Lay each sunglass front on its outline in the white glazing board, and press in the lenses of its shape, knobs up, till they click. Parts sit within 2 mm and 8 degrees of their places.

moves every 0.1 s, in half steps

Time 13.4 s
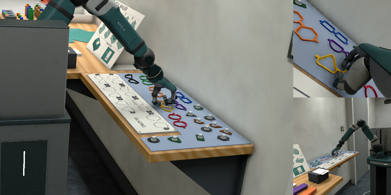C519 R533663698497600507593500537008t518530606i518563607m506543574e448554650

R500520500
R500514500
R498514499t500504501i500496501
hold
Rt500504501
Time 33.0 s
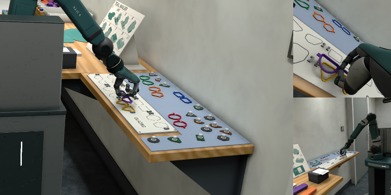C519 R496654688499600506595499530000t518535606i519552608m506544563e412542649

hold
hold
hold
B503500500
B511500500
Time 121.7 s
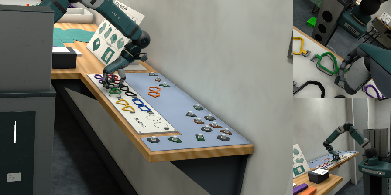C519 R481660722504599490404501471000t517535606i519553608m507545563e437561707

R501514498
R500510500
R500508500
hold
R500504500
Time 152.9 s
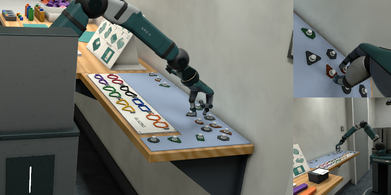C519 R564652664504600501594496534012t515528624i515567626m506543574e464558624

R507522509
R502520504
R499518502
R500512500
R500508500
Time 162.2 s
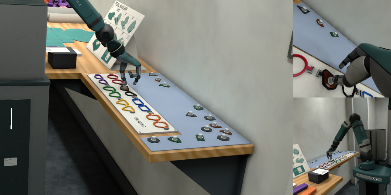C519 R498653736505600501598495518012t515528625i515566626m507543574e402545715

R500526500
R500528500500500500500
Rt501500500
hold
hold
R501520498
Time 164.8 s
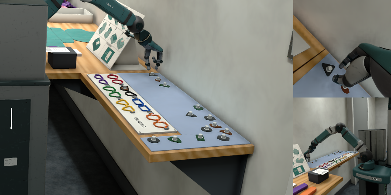C519 R523651796504600502587496549012t515528625i515566626m507543574e427563738

hold
R500498500500500500500
hold
hold
B499500500
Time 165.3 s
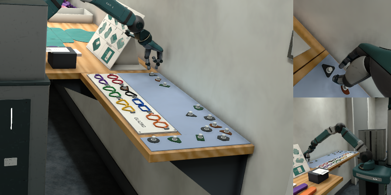C519 R523650796504600502587496549012t515528625i515566626m507543574e427563738

B492500500
R500500500 B478500500
B463500500
B451500500
B444500500
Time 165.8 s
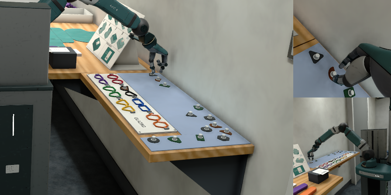C519 R529650780504600502587496549012t515528625i515566626m507543574e432563725

B442500500
B446500500
B455500500
B468500500
B483500500
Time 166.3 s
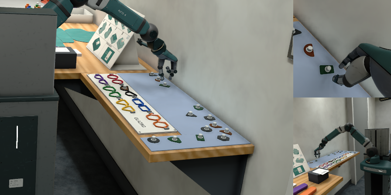C519 R537650758503600502587496549012t515528625i515566626m507543574e441563701

hold
hold
hold
hold
hold
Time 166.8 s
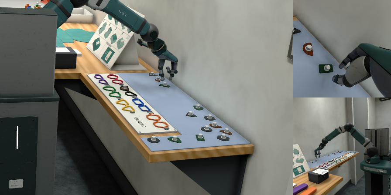C519 R537650758504600502587496549012t515528625i515566626m507543574e441563700

hold
R497500510500498500500
R492500521500496500500
R484500539500492500500
R477500558500490500500
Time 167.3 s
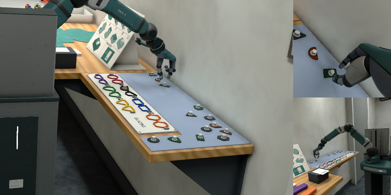C519 R535650764504600502585496552012t515528625i515566626m507543574e441564702

R470500578500488500500
R465500591500484500500
R461500596500484500500
R463500594500484500500
R466500584500486500500
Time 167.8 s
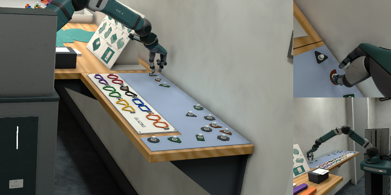C519 R526650787503600502577496564012t515528625i515566626m507543574e440569711

R471500571502490501500
R479500550502494501500
R486500531501496498500
R492500514
R497500505500498500500
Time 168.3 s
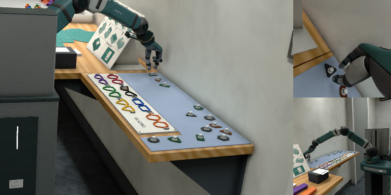C519 R522650796503600503574496567012t515528625i515566626m507543574e440572716

hold
R499500502500500500500
hold
hold
R500502504
R501504510
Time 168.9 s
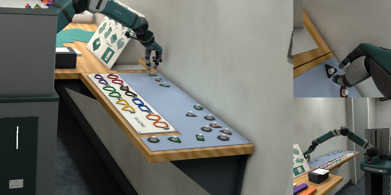C519 R522651797503600503574496567012t515528625i515566626m507543574e440572716

R501510517500498500500
R502514520
R501520514
R500522507
R501520503
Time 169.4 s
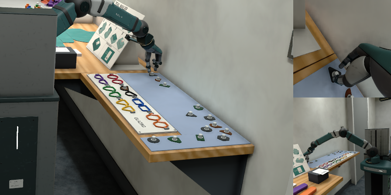C519 R523655801503600503573496568012t515528625i515566626m507543574e441576719

R502516501
R500510500
R500506500
hold
hold
Rt500506500i500494500
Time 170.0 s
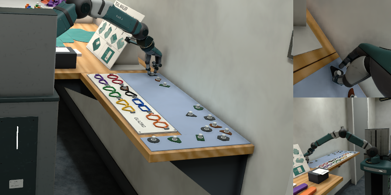C519 R523657801503600503573496568012t515528625i515566626m507543574e442577720

hold
Rt500506500i500493500
Rt500506500i501493500
Rt500506500i501493500
Rt500503499i501496499
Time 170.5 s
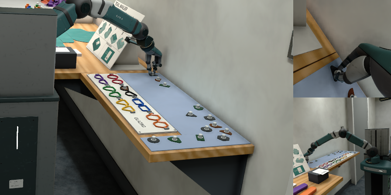C519 R523657801503600503573496568002t515534625i516559627m507543574e442577720

Rt500506497i501493497m500500498
Rt500507497i501492497m500500497
Rt501510497i501491497m500500497
R498492499m500500497
R498482499m500500497
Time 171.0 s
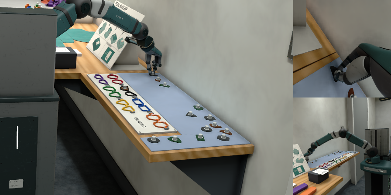C519 R523657801503600503573496568001t515535624i516558626m507544571e442577720

R499468495m500500497
R497462489i501491498m500500497
R491470469500502500500m500500497
R482484448500506500500m500500497
R476494423500508500500i502490497m500500497
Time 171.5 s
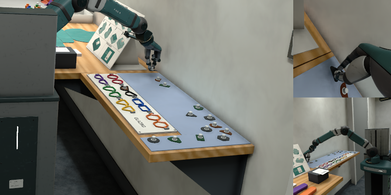C519 R521650794503600503574496567001t515535624i516558627m507544566e438569715

R474498407500510500500
R471498396500510500500
R469498395499512502500
R469500395499512502500
R470500394499514502500
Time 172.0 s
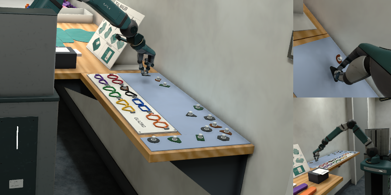C519 R513649768503600504581495559001t515535625i516558626m507544564e429555700

R470500394499514502500
R470500394499514502500
R473500393500516500500
R473500393500518500500
R471500392499518502500
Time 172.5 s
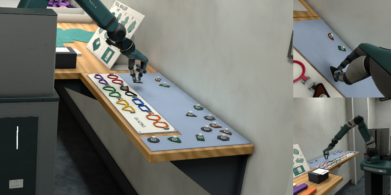C519 R504649741504600504588494547001t515535625i516558626m507544564e417546687

R470500394499518502500
R471500392499520502500
R472500390499522502500t503509498m500501499
R472500390499522502500
R473498393500522500500
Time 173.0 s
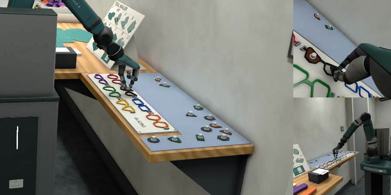C519 R496650713504600504595495530001t516535625i516557626m507545564e404542676

R477498402500522500500
R479500415499520502500
R486500438499514502500
R492500458499510502500
R499500478
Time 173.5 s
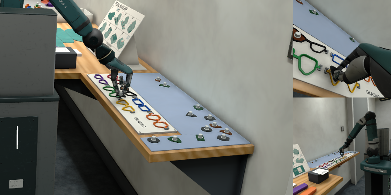C519 R491649695504600504599495515001t517535625i516557626m507545563e395541673

hold
hold
hold
R505504496499500495500
R509508493498498492500
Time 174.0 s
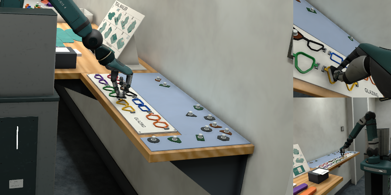C519 R491650693506600503599493514001t517535625i516557626m507545563e395541673

R510516494498498492500
R509522496500500493500
R505522496
R501516498
R500510500
